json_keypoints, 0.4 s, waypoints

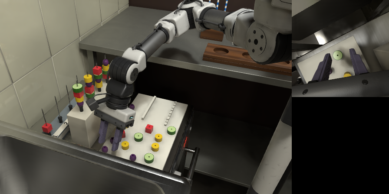R 509 305 100, -7 37 -93, 98 19 0, 41. Base. Camera 54 607 664, 57 -57 -59, -70 -71 1
{"arm": {"points": [517.1, 260.3, 210.8, 478.8, 298.9, 99.6, 538.7, 310.4, 99.7]}, "base": [0.0, 0.0, 0.000]}

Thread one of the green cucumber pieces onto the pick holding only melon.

{"arm": {"points": [502.4, 254.4, 151.6, 464.5, 293.2, 40.2, 525.0, 304.1, 40.4]}}
